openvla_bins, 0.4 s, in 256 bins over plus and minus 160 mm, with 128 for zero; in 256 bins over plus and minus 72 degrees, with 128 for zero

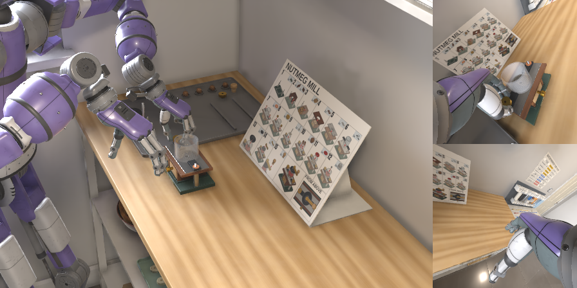R -167 32 1451, 0 85 53, 93 19 -30, 96, tips 15 -12 123, 21 106 124, 4 106 125, -13 107 122. L -112 -19 1950, 1 84 54, -98 -10 18, 21, tips 17 -29 124, 24 -64 125, 6 -66 126, -10 -40 59. Base. Camera 1120, 0 -84 -54

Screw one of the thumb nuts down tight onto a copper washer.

128 128 128 128 128 128 255 128 128 128 128 128 128 128 128 128 128 128 128 128 128 128 128 61 86 58 127 127 128 128 128 128 128 128 128 128 128 133 128 128 128
